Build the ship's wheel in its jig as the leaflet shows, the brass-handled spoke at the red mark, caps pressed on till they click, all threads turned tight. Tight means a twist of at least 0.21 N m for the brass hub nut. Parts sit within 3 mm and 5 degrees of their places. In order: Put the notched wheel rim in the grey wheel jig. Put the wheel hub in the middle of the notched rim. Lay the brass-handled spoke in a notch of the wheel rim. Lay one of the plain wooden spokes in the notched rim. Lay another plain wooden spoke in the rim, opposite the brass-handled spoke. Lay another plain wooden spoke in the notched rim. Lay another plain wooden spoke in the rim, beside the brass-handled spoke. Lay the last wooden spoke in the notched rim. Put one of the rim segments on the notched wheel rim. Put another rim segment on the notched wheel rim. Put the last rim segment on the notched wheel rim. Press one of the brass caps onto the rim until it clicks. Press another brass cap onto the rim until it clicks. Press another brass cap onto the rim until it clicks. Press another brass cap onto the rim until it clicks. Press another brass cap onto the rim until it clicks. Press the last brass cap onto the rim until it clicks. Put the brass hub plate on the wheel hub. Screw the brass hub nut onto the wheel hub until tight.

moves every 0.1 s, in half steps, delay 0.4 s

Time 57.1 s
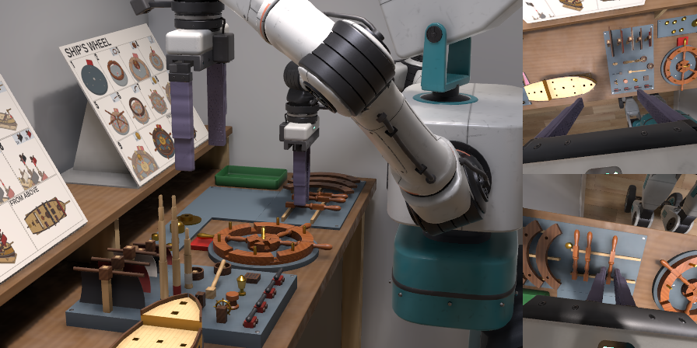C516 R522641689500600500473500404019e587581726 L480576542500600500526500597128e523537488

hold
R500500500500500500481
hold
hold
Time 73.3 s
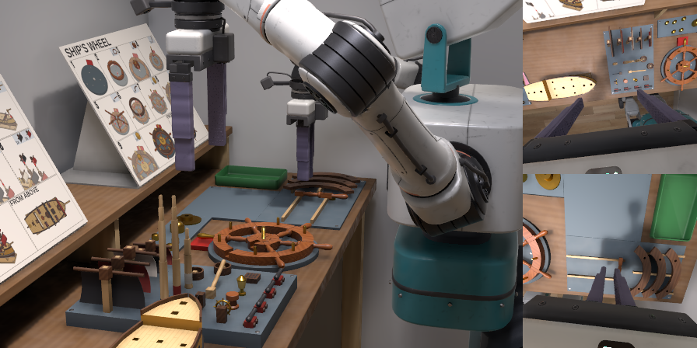C516 R526631706500600499529501596019e597583726 L480576542500600500526500597128e523537488

hold
hold
R501510498
R503518499
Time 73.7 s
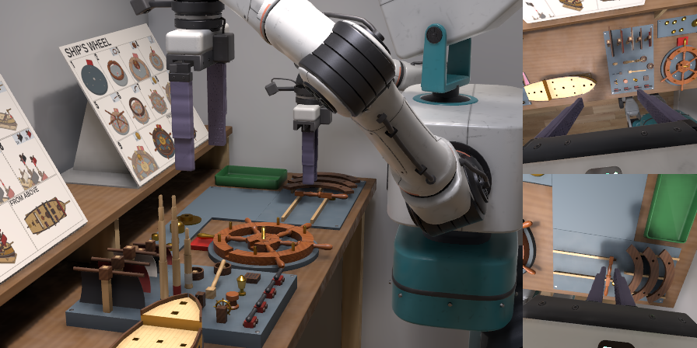C516 R527635709500600500527500596019e599584726 L480576542500600500526500597128e523537488

R503524499
R500526500
R500524500
R500520500
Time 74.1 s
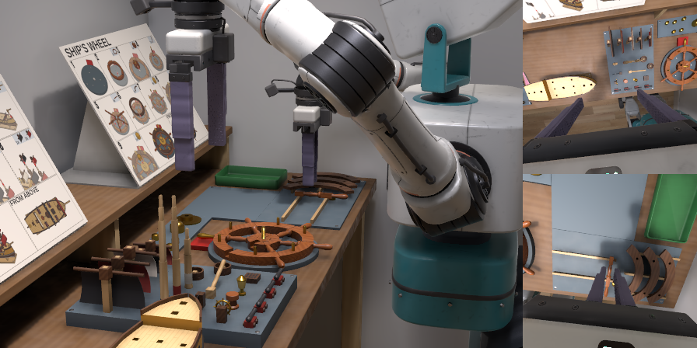C516 R528636709500600500527500596019e599584726 L480576542500600500526500597128e523537488

R500514500
R500508500
hold
hold
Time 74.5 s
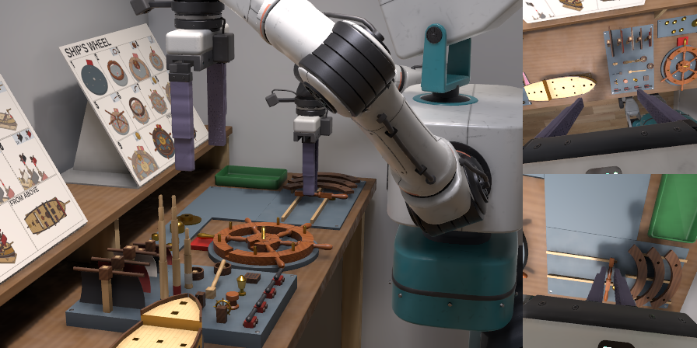C516 R528642709500600500527500596019e600585726 L480576542500600500526500597128e523537488

R500500500499500502481
hold
R500500500500500500500
hold
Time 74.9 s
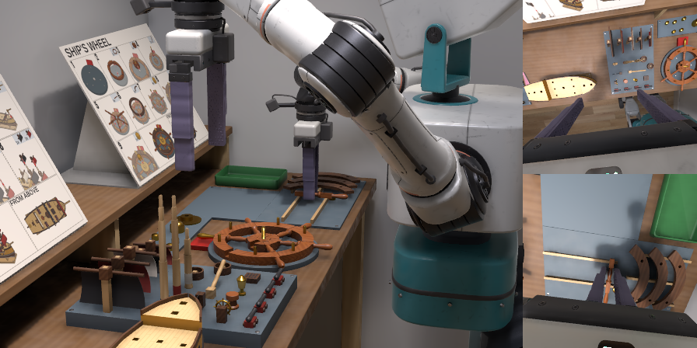C516 R528643709500600500527500596019e600585726 L480576542500600500526500597128e523537488

hold
hold
R500482500
R499462497
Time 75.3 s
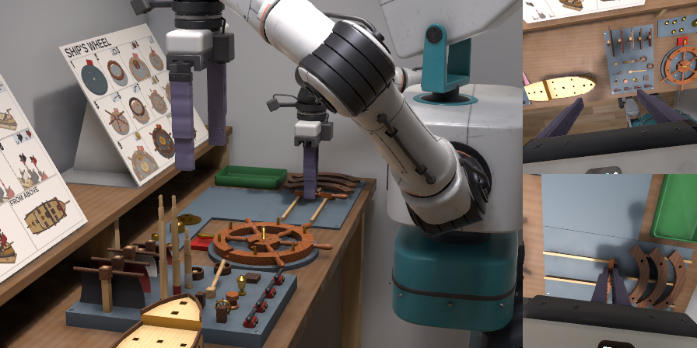C516 R528643709500600500527500596009e601586726 L480576542500600500526500597128e523537488

R493446485500506500500
R485442469501518498500
R474454440505542496500
R461474413507564495500
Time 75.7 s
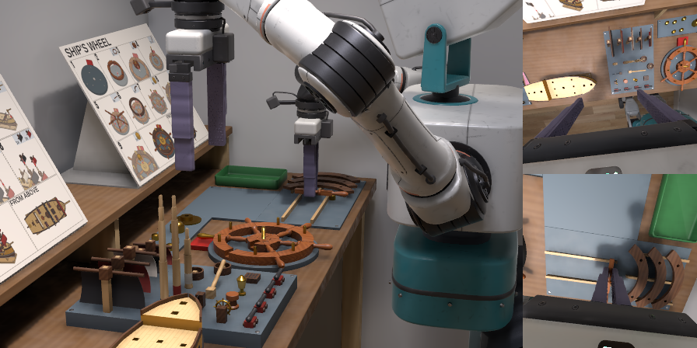C516 R528639709499600500527500596009e600585726 L480576542500600500526500597128e523537488

R456488401508576493500e394468485
R456496396507584492500e391466474
R457500395504586493500
R457500395504586493500
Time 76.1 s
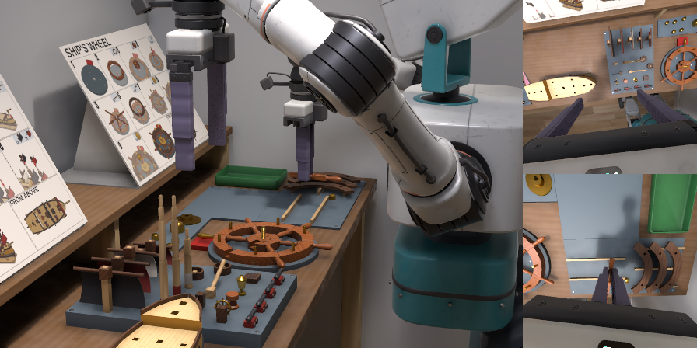C516 R522630696502600503554496584009e586581726 L480576542500600500526500597128e523537488

R457500392503588490500
R455502391501588489500
R455502391499586490500
R455500391498586492500e438486448
